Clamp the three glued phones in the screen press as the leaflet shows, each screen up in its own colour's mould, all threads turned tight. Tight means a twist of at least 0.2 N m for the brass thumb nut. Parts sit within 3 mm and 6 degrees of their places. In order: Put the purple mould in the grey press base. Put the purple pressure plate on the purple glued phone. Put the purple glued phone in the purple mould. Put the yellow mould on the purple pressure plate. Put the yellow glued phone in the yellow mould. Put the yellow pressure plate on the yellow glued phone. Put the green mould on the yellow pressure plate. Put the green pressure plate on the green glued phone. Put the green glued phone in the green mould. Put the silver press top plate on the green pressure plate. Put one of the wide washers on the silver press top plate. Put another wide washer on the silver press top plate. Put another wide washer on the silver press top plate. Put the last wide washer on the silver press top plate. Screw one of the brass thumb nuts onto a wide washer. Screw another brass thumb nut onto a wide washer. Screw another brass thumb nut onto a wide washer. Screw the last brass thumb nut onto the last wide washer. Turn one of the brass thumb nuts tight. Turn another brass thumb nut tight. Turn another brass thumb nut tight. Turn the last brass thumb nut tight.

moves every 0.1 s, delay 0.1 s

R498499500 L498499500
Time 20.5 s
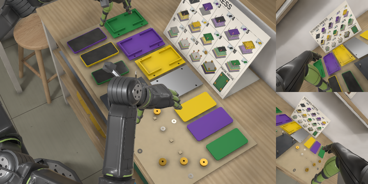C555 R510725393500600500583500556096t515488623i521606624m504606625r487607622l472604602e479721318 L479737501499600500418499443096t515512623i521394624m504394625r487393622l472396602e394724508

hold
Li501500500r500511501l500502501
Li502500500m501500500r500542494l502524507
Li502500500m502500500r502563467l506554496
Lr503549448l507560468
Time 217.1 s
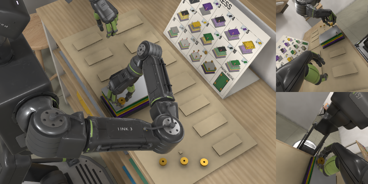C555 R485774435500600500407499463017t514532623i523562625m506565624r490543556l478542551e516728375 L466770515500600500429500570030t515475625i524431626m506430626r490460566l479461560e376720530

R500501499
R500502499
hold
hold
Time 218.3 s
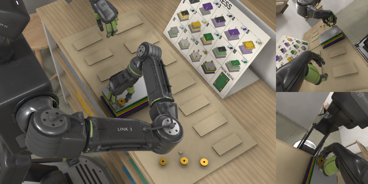C555 R485776435500600500407500463017t514532623i524563625m506565624r490543556l478542551e515729375 L466770515500600500429500570030t515475625i524431626m506430626r490460566l479461560e376720530

R499501498500546500500e503504459
R499499498500557500500
R498499498500557500500
R498499499500555500500
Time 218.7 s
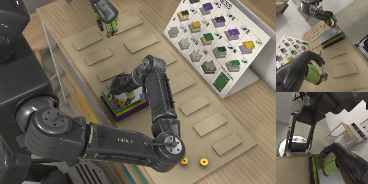C555 R485777434500600500402500521017t515532623i524563625m506564624r490543556l478542551e516731359 L466770515500600500429500570030t515475625i524431626m506430626r490460566l479461560e376720530

R498499499500553500500
R497499499500552501500e486514467
R497499500501552501500e472538477
R498499500501541501500e471541488
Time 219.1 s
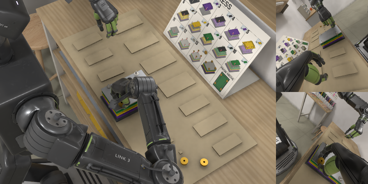C555 R484777434501600499441501580017t514532623i524562625m506564624r490543556l478542551e512734342 L466769515500600500429500570030t515475625i524431626m506430626r490460566l479461560e376720530

R499498500500520500500
hold
R499499500500500500500
hold
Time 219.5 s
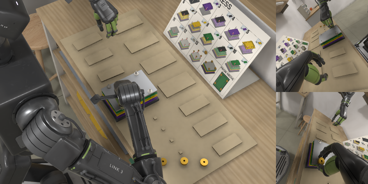C555 R484777434500600500484500599017t514531623i523562625m506564624r490543556l478542551e505744339 L466770515500600500429500570030t515475625i524431626m506430626r490460566l479461560e376720530

Rt504529488i498487495m500486494
Rt502515495i499493498m500493497
Rt500499500i499500500m500499500
Rt500498500i500502500m500502500
Rt500497500i500504500m500504500
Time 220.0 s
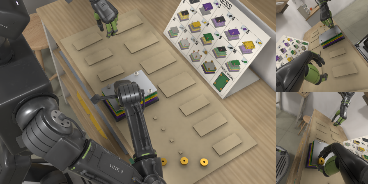C555 R484777434500600501484499599020t513529624i523563625m506565625r490543556l478542551e505744338 L466770515500600500429500570030t515475625i524431626m506430626r490460566l479461560e376720530

Rt501492500i500510500m500509500r500499502l500499501
Rt502491500r500497503l501497503
Rt501494500m500503500r500498506l501498505
Rr500499504
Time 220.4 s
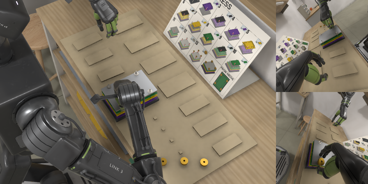C555 R484777435500600500484500599038t514521624i523572625m506574625r490541558l478539553e505744339 L466770515500600500429500570030t515475625i524431626m506430626r490460566l479461560e376720530

Rl500500502
R500498499t500501501m500500501r500500502l500500503
hold
R499498499r500500502l500500503
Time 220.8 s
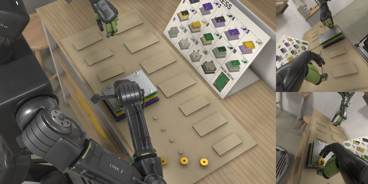C555 R484777435500600500484500599038t514520624i523573625m506573625r490540563l478539557e505744339 L466770515500600500429500570030t515475625i524431626m506430626r490460566l479461560e376720530

R499494498r500500502
R501485497r500500502
R507480490500497500500r500500502
R515482478500493500500l501500500
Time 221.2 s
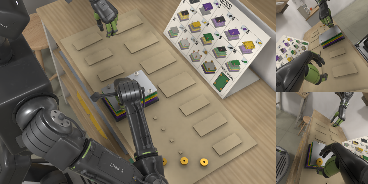C555 R484774434500600500484500599038t514521625i523573625m506573626r490540565l478539559e506743339 L466770515500600500429500570030t515475625i524431626m506430626r490460566l479461560e376720530

R523491468500490500500
R527501462500488500500
R529507460500487500500
R529509460500487500500
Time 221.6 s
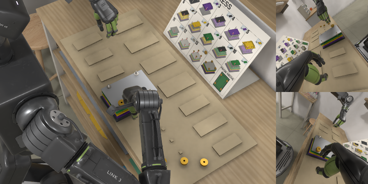C555 R495771419500600500468500595038t514521625i523573625m506573626r490540566l479539559e506733325 L466770515500600500429500570030t515475625i524431626m506430626r490460566l479461560e376720530

R530509461500487500500
R530509461500487500500
R529510460500487500500
R529510460500487500500
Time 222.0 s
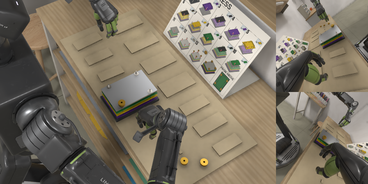C555 R508775402500600500450500587038t514521625i523573625m506573626r490540566l479539559e501725313 L466770515500600500429500570030t515475625i524431626m506430626r490460566l479461560e376720530

R528510463500487500500
R525512467500488499500
R517514476500492499500
R507517489
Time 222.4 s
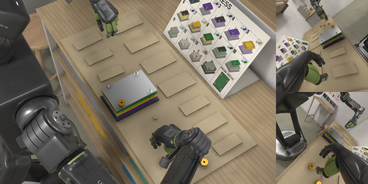C555 R520780387500600501435499576038t514521625i523573625m506573626r490540566l479539559e499722309 L466769515500600500429500570030t515475625i524431626m506430626r490460566l479461560e376720530

R500515497499499500500
hold
hold
hold
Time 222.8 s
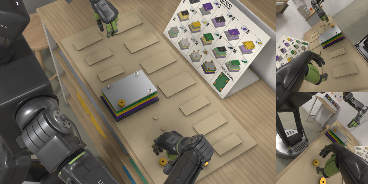C555 R521785385499600500434500575038t514521625i523573625m506573626r490540566l479539559e499724309 L466770515500600500429500570030t515475625i524431626m506430626r490460566l479461560e376720530

hold
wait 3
R499506500
R498513500500500499500
R497518499
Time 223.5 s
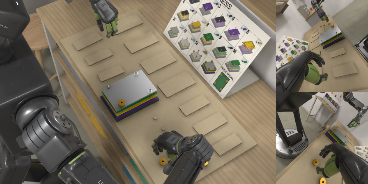C555 R521786385500600500434500575038t514521625i523573625m506573626r490540566l479539559e499724309 L466769515500600500429500570030t515475625i524431626m506430626r490460566l479461560e376720530

R498518499
R499515499
R499510500
R499504500
